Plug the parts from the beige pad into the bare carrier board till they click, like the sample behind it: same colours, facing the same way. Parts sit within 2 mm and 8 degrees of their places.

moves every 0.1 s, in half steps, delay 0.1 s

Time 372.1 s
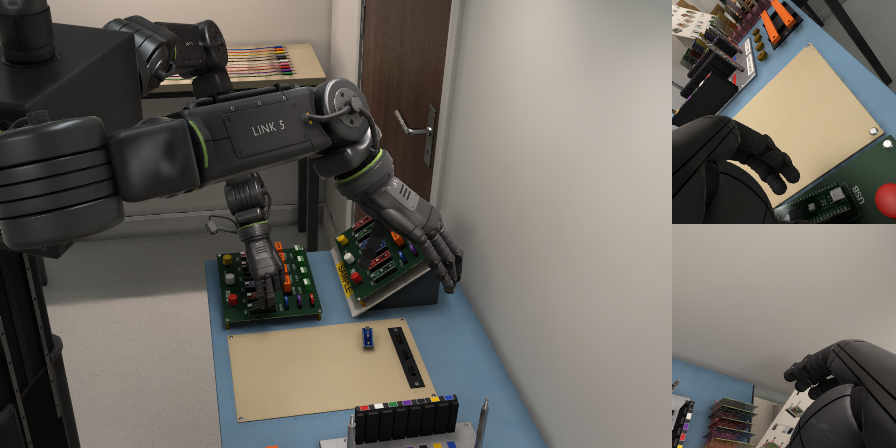C532 R522628432500600500597500476081t513490603i518589604m503590605r489590602l476588586e444576385 L470739560509600500457504590027t512481605i520441606m506441605r492466555l482467550e431633610

L498492508500394506500
L497494512498374506500
L495496516496360506500
L493496516496362506500
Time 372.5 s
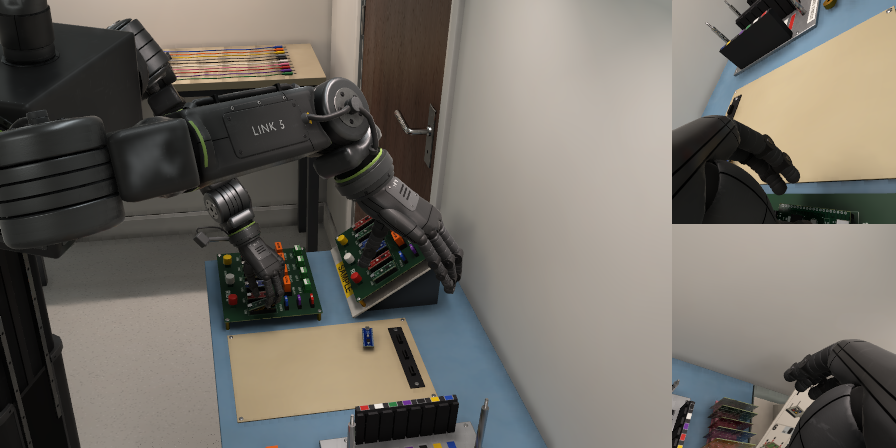C532 R522628432500600500597500476081t513490603i518589604m503590605r489590602l476588586e444576385 L470738560504600502415502552027t512481605i520441606m506441605r492466555l482467550e396649597

L493498510496378506500
L494500502496402504500e420584317
L498502498498436502500
hold
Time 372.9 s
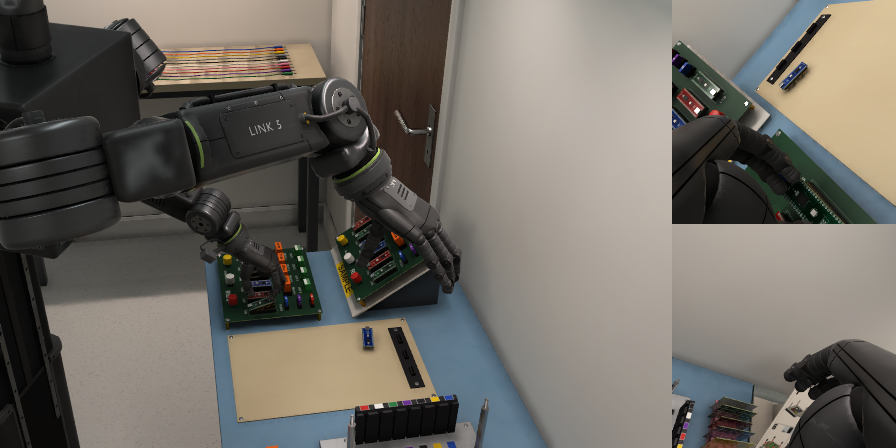C532 R522628431500600500597500476081t513490603i518589604m503590605r489590602l476588586e445576385 L469738562500600500400500490027t512481605i520441606m506441605r492466555l482467550e378664568

hold
hold
hold
hold
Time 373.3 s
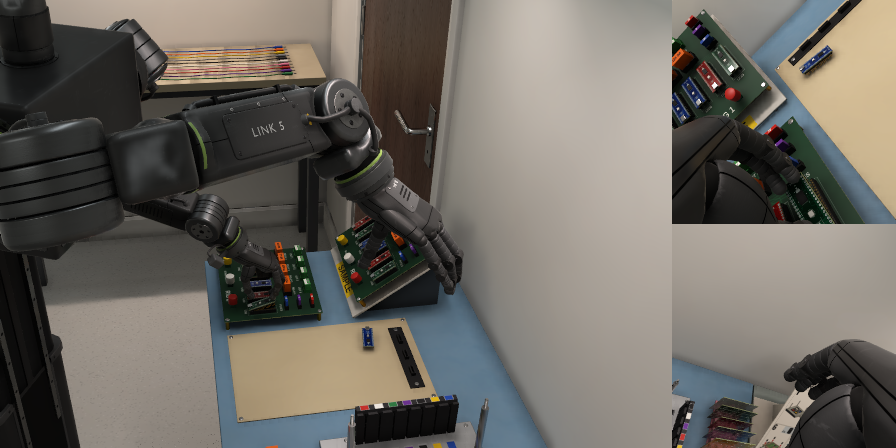C532 R522628432500600500597500476081t513490603i518589604m503590605r489590602l476588586e445576385 L469738562500600500402500481027t512481605i520441606m506441605r492466555l482467550e378666565

hold
hold
L500498498
hold
